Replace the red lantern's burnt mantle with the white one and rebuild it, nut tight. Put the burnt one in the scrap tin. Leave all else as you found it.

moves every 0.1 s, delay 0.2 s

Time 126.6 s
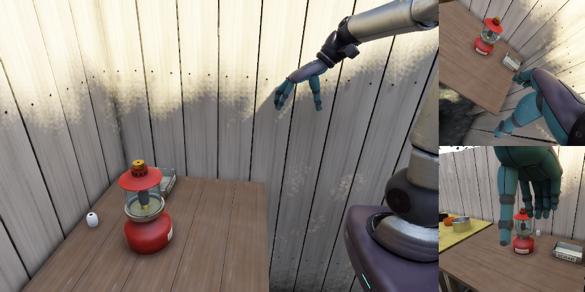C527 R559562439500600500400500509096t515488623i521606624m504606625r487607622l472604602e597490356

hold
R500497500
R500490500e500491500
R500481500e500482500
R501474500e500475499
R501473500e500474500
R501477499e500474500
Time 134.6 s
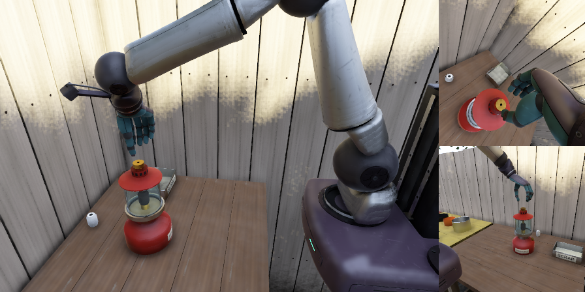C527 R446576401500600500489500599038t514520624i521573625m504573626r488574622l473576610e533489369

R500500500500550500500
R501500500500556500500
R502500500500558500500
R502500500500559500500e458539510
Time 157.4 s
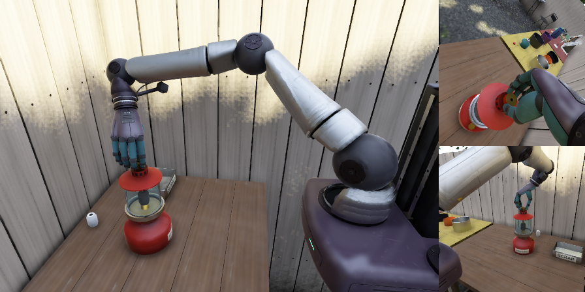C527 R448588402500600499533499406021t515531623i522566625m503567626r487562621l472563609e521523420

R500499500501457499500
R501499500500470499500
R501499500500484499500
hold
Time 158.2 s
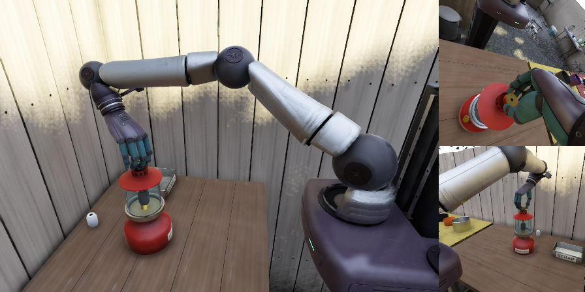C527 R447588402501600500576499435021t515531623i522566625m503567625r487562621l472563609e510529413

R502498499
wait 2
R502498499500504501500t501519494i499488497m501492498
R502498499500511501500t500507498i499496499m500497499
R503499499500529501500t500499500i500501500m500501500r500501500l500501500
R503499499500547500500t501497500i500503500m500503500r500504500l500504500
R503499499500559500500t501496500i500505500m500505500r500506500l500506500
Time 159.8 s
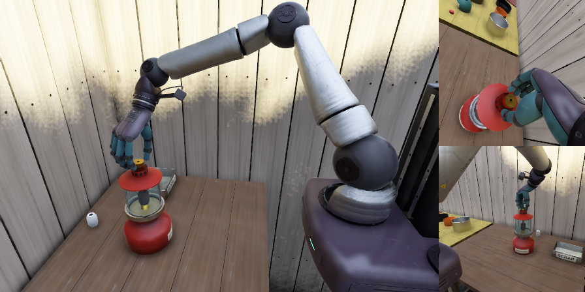C527 R448588401501600500429500430038t515520625i521573626m503574625r487574621l472576609e545500415

R500500499501554501500
R500499499501549501500
R500498499501544501500e493481439
R500497499501540501500
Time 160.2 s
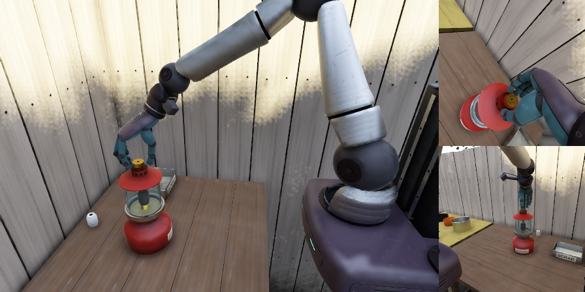C527 R448589401501600500401501483037t515521625i521573626m503574625r487574621l472576609e547488394

R500497500500538501500e489493448
R499497500501538501500e487497450
R500498500501538501500
R500498500501538500500
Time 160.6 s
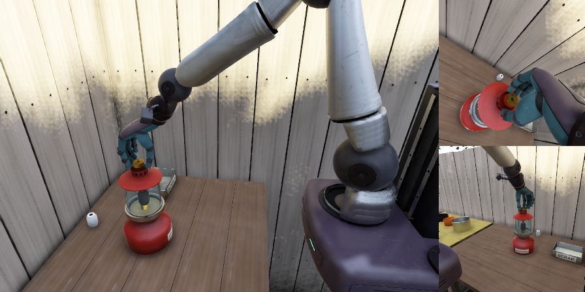C527 R447588400501600499405501531037t515521625i521573626m503574625r487574621l472576609e543485376

R499498501501542500500
R499498501502550500500e473513457
R498498502502559500500
R499498502502564500500
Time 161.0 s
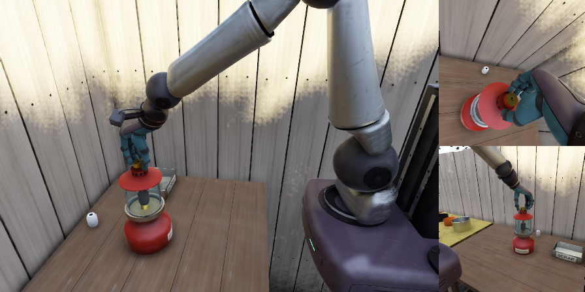C527 R447588400500600498437501577037t515521625i521573626m503574625r487574621l472576609e537487360

R499498502501566499500
R500499501501566499500
R501500501501566499500
R501500501500565499500
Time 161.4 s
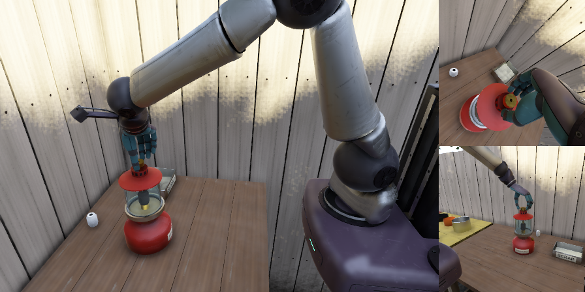C527 R446588401499600499499501600037t515521625i521573626m503574625r487574621l472576609e523496350

R502500501500565499500
R502500502499565499500
R502500501499561499500
R502500501499550499500
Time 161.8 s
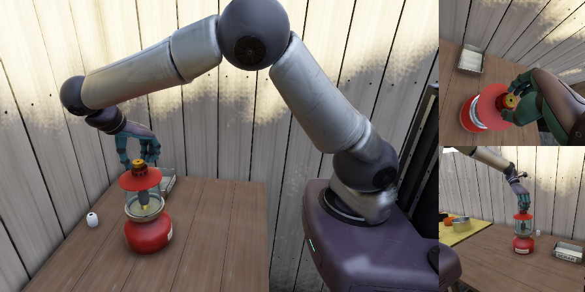C527 R446588401499600501570500571037t515521625i521573626m503574625r487574621l472576609e507511352

R503500501499536499500t500511500i500493500m501490500r500491500l500491500
R503500501499522499500t500512500m501488500r500488500l500488500
R502500500499512500500t500506500i500493500m500493500l500493500
R501500500499506500500t500503499i500496499m500499499r500494500l501494500
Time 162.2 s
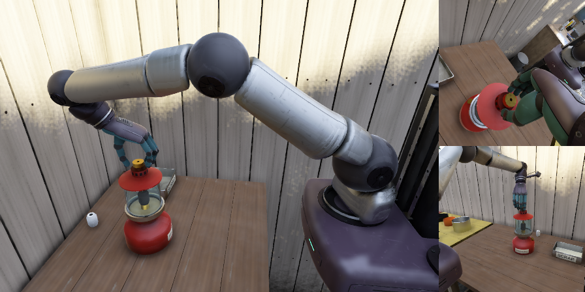C527 R447588402500600501597500522028t515526625i521569626m504569626r487569621l472571609e500520359

R501500500499499500500t502516495i500491497m500496498
R501500500500487500500t503527490i499486495m500493497l500497500
R501499500500471500500t503522492i499488496
R501499499500455500500t502521493
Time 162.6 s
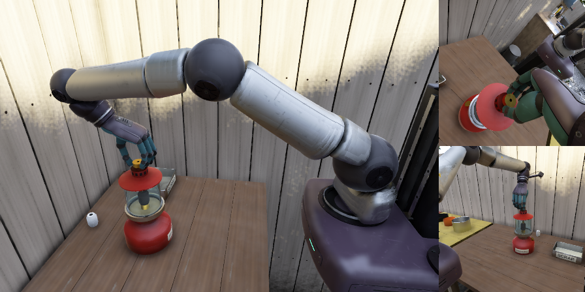C527 R446588402500600500598500520022t515530624i521566626m504566626r487561621l473562609e500520360

R501499499500444500500t501520493i500487496
R501498499500438500500t501521492i500486496
R501498499500435500500t501524491i500484495m501492497
R501499499501435500500t501527490i499483495m501491497
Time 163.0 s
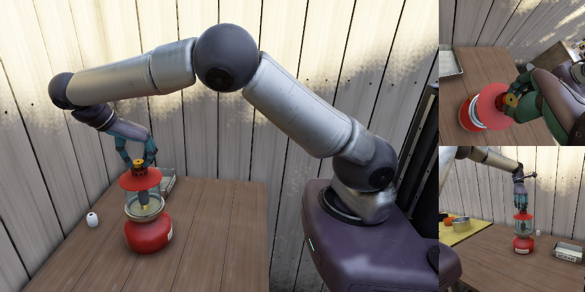C527 R446588401500600500576500564021t516530624i521567625m503566625r487561621l472562609e508510350

R501499499501435500500t501528488i499482494
R501499499500435500500
R502499499500435500500m501491496
R502499499500435501500
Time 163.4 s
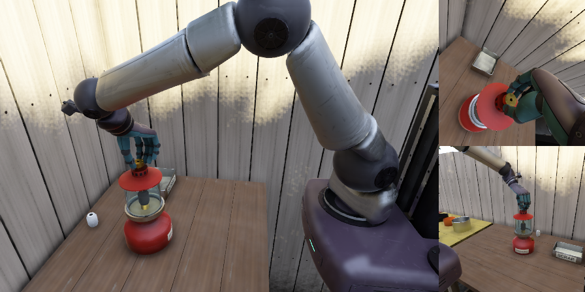C527 R447588401501600500499500600021t515530624i522566625m503566625r487561621l472562609e524496349

R502499499500439501500
R502499499500447501500
R502499499499454501500
R502499500499459501500t503524491i498484495
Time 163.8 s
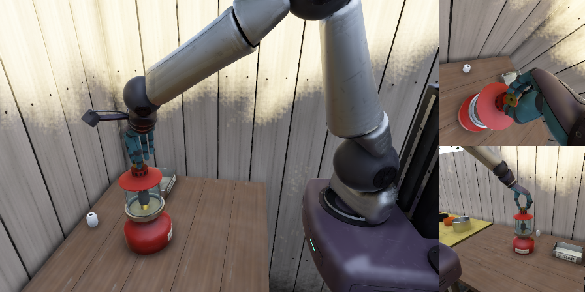C527 R447588400501600500438500578021t515531624i522566625m504567625r487561621l472562609e537487360

R502499500500461501500t503518494i498487496m501492497e518496547
R502499500500462501500e515500547
R502499500500462500500t503522493i499485496m501491498
R502499500500461500500t503525491i500484495m501491497e512507551
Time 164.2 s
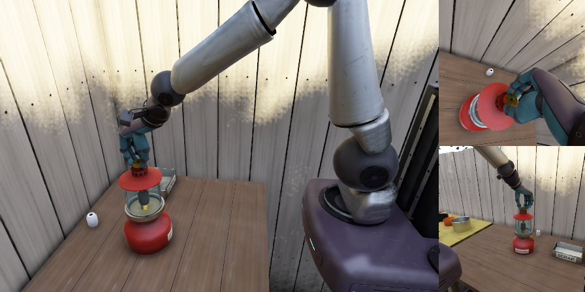C527 R447588400500600500408500539021t515530624i521566625m504567625r487561621l472562609e543485375

R502499500500459500500t503528489i500482495m501490497
R502499500500458501500i499482494
R502499500499453501500
R502498500499446500500
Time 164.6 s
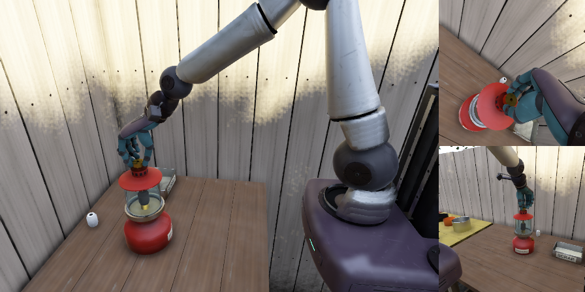C527 R448588401501600501400501494021t515530624i522566626m504567625r487561621l472562609e547488393

R502498501499439500500
R502498501499436501500t503525491i500484495m500491497
R502499501499435501500t503520493i500488496m500493497
R501499501500435500500t503523492i500486496m500492497
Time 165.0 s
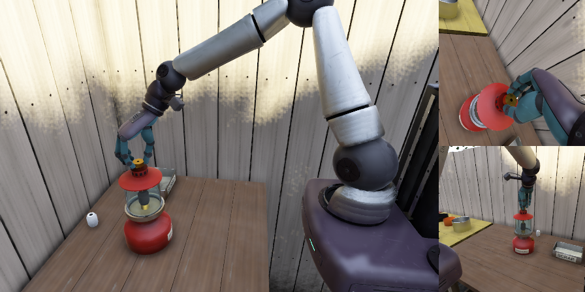C527 R448588401501600500424501435021t515530624i520566625m504566625r487561621l472562609e544500414

R501499501500435500500t503526490i499484495m501491496
R501499501500435500500t503529488i499483494m501490496
R501499500500447499500i499482494
R502499500501468499500t502528489
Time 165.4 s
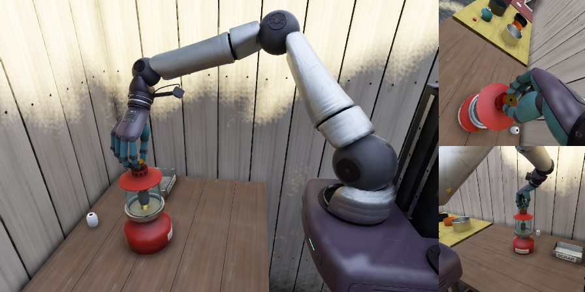C527 R448588402499600500492499400021t516530624i521566626m504566625r487561621l472562609e529516421

hold
Rt502525491i498484495m501491497
Rt503527490i498483495
Rt503528489i499483494m501490496
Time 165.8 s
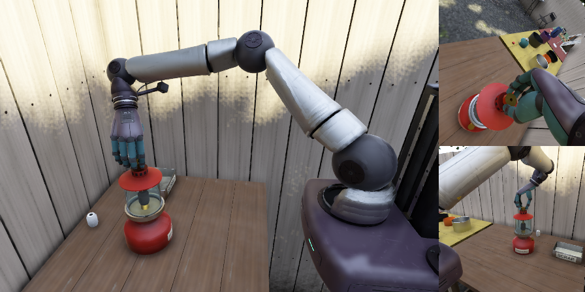C527 R447588402500600500530500405021t515530624i522566625m504566625r487561621l472562609e522521420

R502499499500497500500
R501499500500479500500
R501499500501460500500
R500499500501455499500
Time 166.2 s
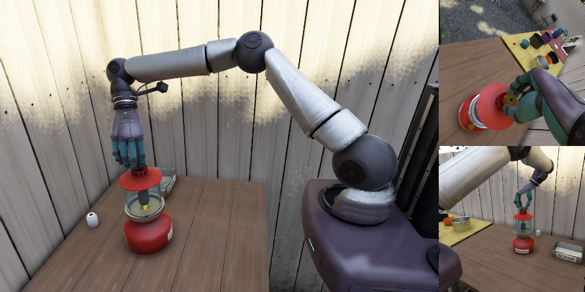C527 R448588402500600499533500405021t514530624i521566625m504567625r487561621l472562609e521522419

R501499499501462499500t504521493i499487496m501492497
R501499499500477499500t503519493i499488496
R502499500500489500500
Rt502523492i499486496
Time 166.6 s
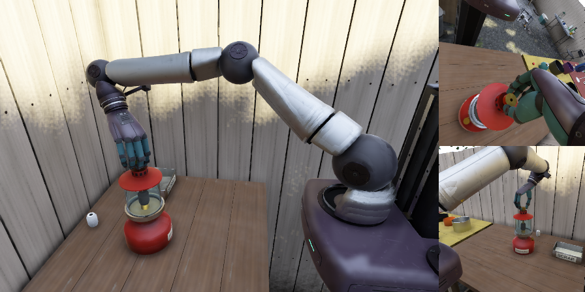C527 R447588402500600500572500431021t515530624i521566625m504566625r487561621l472562609e511528412

Rt503526490i499485495m500492497
Rt503529489i499483495m501491497
hold
R502499500500503500500t502515496i499491498m501495499
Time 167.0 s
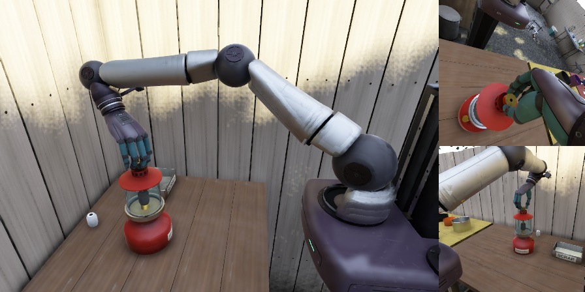C527 R447588402500600499577500436021t515530624i521565625m504566625r487561621l472562609e511528412

R502499500500507500500t501500500i500500499m499500500
R502499500501520500500t500498500i500502500m499502500r500502500l500502500
R502499500501539500500t501496500i500504500m500504500r500505500l500505500
R503499499500555500500t501492500i500508500m500507500r500511500l500511500
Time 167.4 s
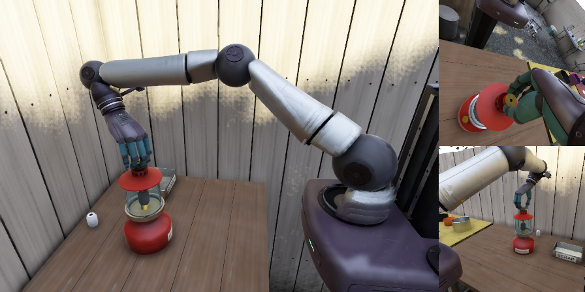C527 R447588402500600499573499432024t515528624i522566625m504567626r487561621l472562609e512527413

R503498499500563501500i499508500m500505500r500511500l500511500
R503498498499566501500t500496500i500503500l500508500
R502498498499567501500
R501499498499567501500
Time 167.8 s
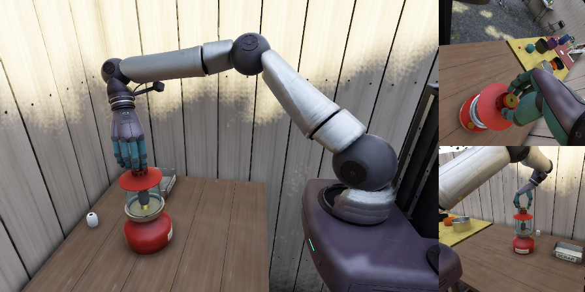C527 R448588402500600501520501402038t515521624i521575625m504573626r487572622l472574610e527517420

R501499498499567500500
R501500497499567501500
R501500498500567501500
R501500498500564501500
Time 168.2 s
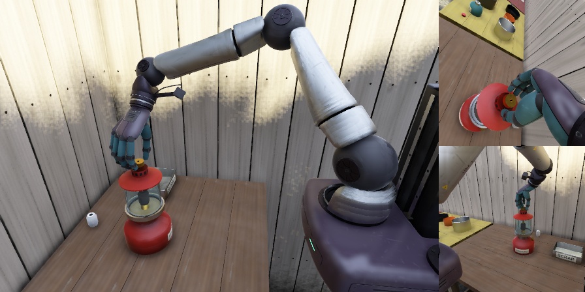C527 R448588401501600500437501423038t515520624i521573626m504574626r487574621l472576610e543502415

R501499499500559501500
R500499499500553501500
R500498500501547501500
R500497500501542501500e491485442
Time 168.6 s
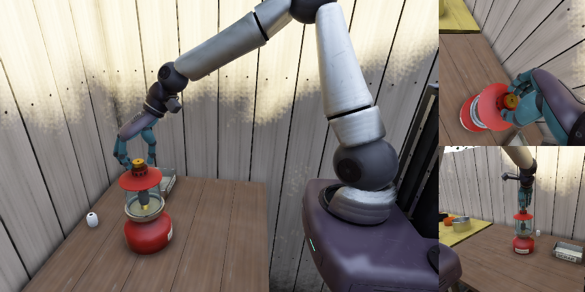C527 R448588400501600500403501476038t515520624i521573626m504574626r487574621l472576610e547489396

R500497499501539501500e490490447
R500497500500538501500e489495450
R499497500500538501500e487499452
R499498500501538501500
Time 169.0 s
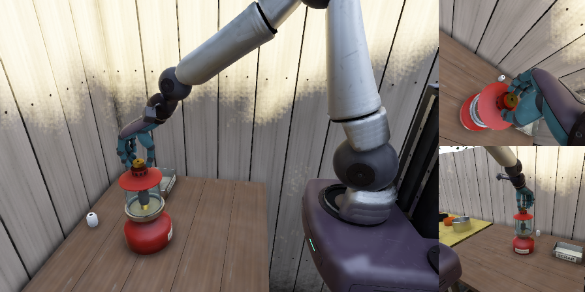C527 R448588400501600500403501526038t515520624i521573626m504574626r487574621l472576610e544485377

R499497500501538501500
R499498501502545501500
R499498501501554500500e471516457
R499498501502561500500
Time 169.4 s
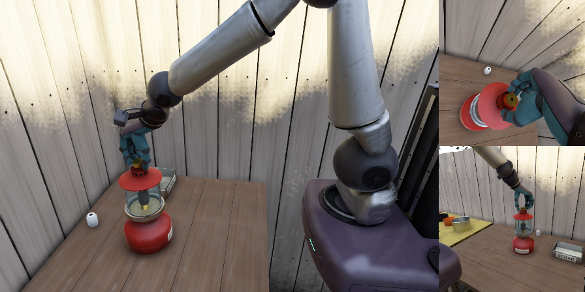C527 R447588400501600499429501571038t515520624i521573626m504574626r487574621l472576610e538486361

R499498502501565500500
R500499502501566500500
R500499502501566500500
R501500501501566500500
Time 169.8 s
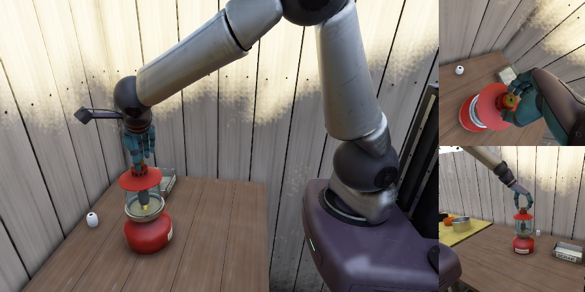C527 R447588401500600499487501599038t515520624i521573626m504574626r487574621l472576610e525495349

R501500501500566500500
R502501501499566500500
R502501502499565499500
R502501502499557499500
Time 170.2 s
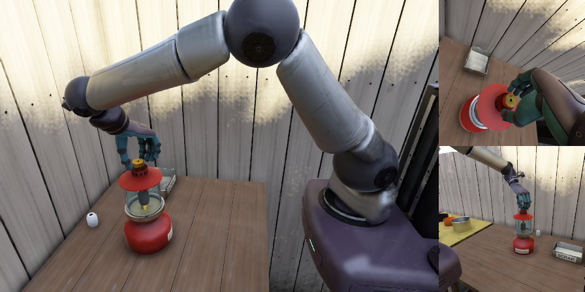C527 R446587401499600501561500579038t515520624i521573626m504574626r487574621l472576610e509509349

R502500502499545499500t500503500i500497500m500497500r500498500l500498500
R502500501498530500500t500510500i500490500m500491500r500491500l500492500
R503500501498517500500t500510498i499495499m501497499r500494500l500494500
R502500500499509500500t500504500i499494500m500494500r500495500l501495500
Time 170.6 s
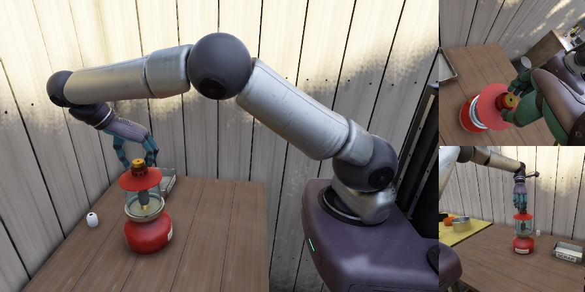C527 R446587402500600501596499527035t515522624i521572626m504572626r487572621l472574610e500520358

R501500500499505500500t500498500i500499500m500494500r500495500l501494500
R501500500500495500500i500501500m500495500
R500500500500481500500t501509498i500495498m500499498r500496500
R500500499500463501500t502520494i499489497m501496497
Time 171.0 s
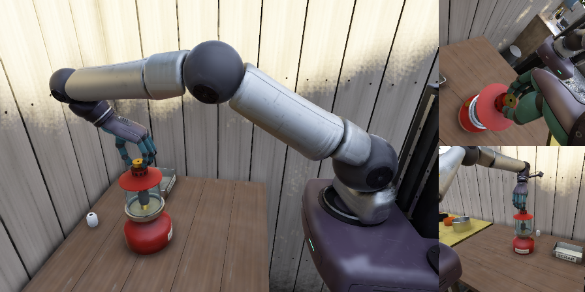C527 R447587402501600500599499515026t515526624i521567626m504566626r487564622l473566610e499521359

R500499499500449500500t503529489i499483495m501492496e525469473
R501499499500439500500t502524492i499485496
R501499499500435500500t502525491i499483495
R501498499500434500500
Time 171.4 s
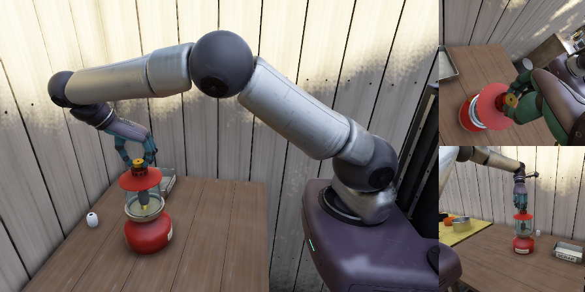C527 R446588401500600500577500564021t516530623i521567625m504566625r487561622l473564610e506512351

R501499499500434500500t501525490
R501499499501434500500i499483494
R502499499501434501500
R502499499500434501500
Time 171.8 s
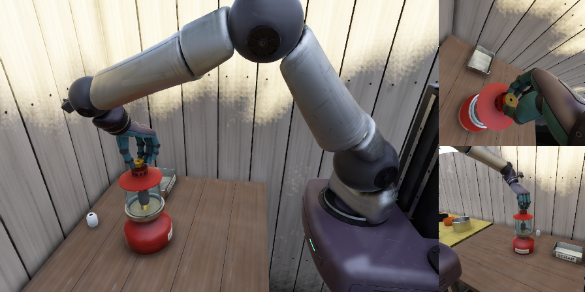C527 R446588401500600500518500598021t516530623i521566625m504566625r487561622l473564610e522497348

R502499499500434501500
R502499499500441501500
R502499499500450501500
R502499499500457500500t501524491
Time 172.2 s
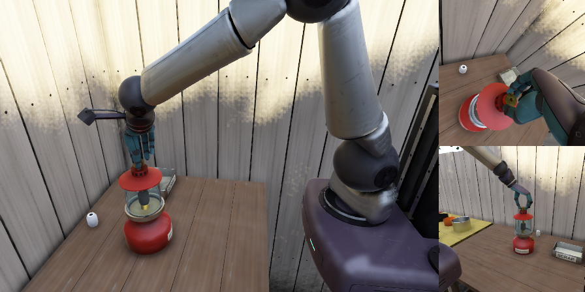C527 R447588401501600500436501577021t516530623i521566625m504566625r487561622l473564610e537487358

R502499500500461500500t501521493i500485496m501492498
R502499500500463501500t501516495i500487496m500493498e517499548
R502499500500463501500t501520493i499486496m500492498e515502548
R502499500500463501500t502523491i499484495m501491497e512505548
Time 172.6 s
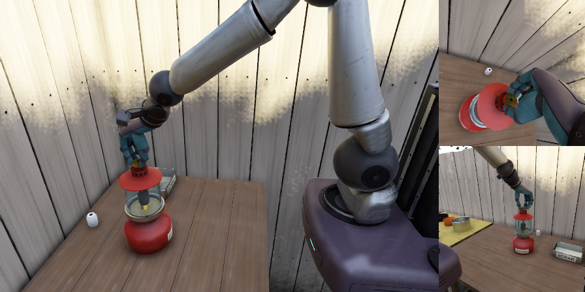C527 R447588401501600500407501538021t515530623i522566625m504567625r487561622l473564610e543484374

R502499500500461500500t502525491i499483495m501491497
R502499500500457500500
R502498500499454500500t502524491i499484495
R502498501499448501500t503525490e500528560
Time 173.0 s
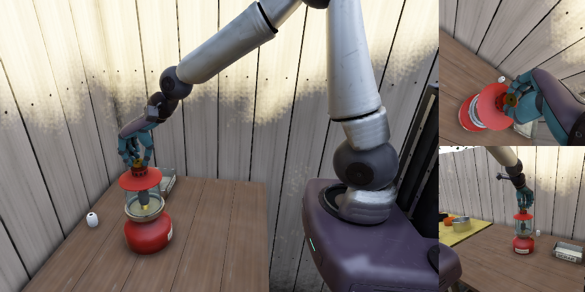C527 R448588401501600501400501500021t515530623i522566625m504566625r487561622l473564610e547487392

R502497501499441501500
R502497501499436501500t502520493i499487495m501493497
R502497501499435501500t502518494i499488496m501493498
R501497501500444500500t502521492i498486495m501493497
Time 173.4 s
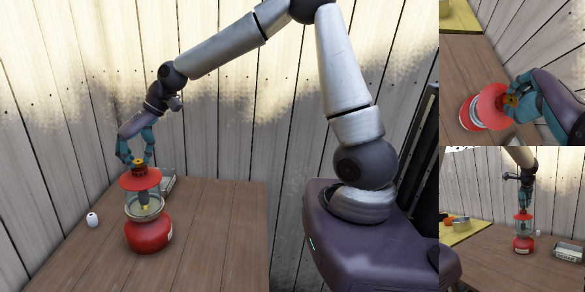C527 R448587401500600500420500440021t515530623i522566625m503566625r487561622l473564610e545498412

R502496501500456500500t502524491i498485495m501492497
R502498500500473499500t503526490i499484495
R502500500500487499500
Rt502520494i499486496m500493498
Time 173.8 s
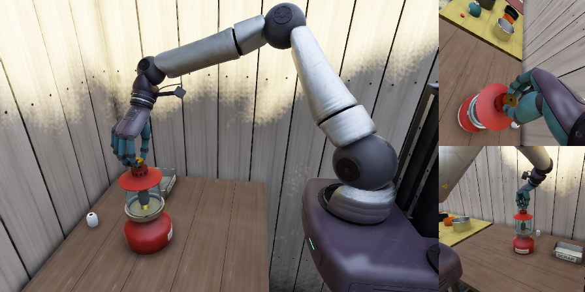C527 R448587401500600500472500404021t515530623i521566625m504566625r487561622l473564610e535510420

Rt501516495i498488496m500494498
hold
hold
R501499500
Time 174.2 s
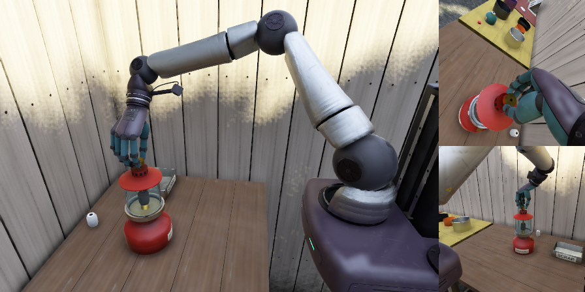C527 R448587401500600500478500402022t515530624i521566625m504567625r487561622l473564610e534511420

hold
R501493500
R501487499500501500500
R498478496500505501500
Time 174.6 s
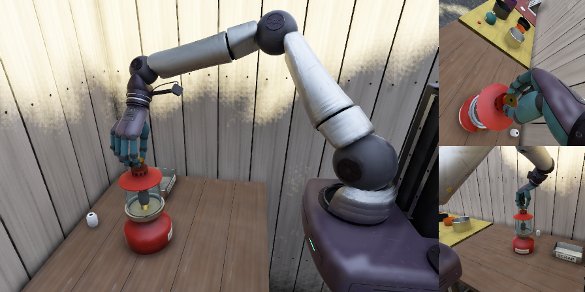C527 R448586402501600500478500402022t515530624i521566625m504566625r487561622l473564610e534510420

R493471492500510501500
R484474484500515500500
R474482475500518500500t502520493i500486496m501493498
R467496469500520500500t503523491i500485495
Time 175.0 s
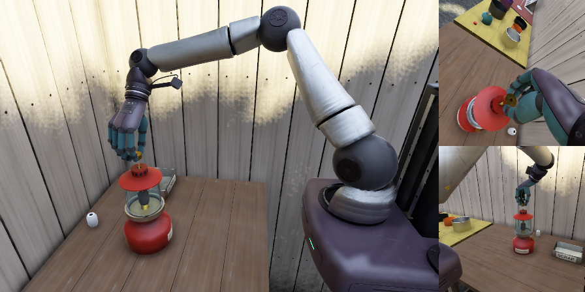C527 R446579400500600500471500404022t515529624i521566625m504566625r487561622l473564610e536507417

R465507468500522500500t503526490i499483494m501492497
R468516470500522500500
R471522472500523501500m500491497
R473526474500523501500
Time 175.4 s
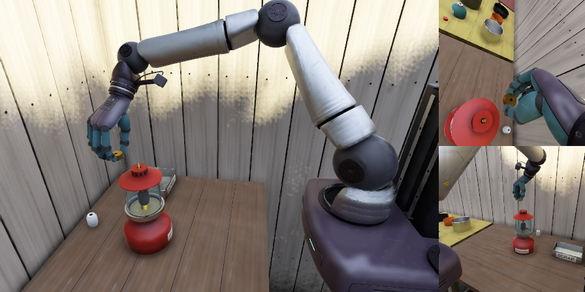C527 R435578390501600500449500414021t515530623i522566625m504567626r487561622l473564610e531505411

R475528476500523501500
R477531479500522501500
R479533480501522501500
R481535482501523501500
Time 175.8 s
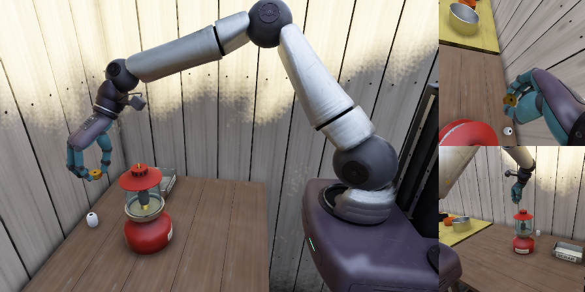C527 R425587381500600499427500431021t515530623i521566625m503566625r487561622l473564610e525505404

R482536482500523500500
R484537484500523500500
R485538486500522501500
R486539487501522501500
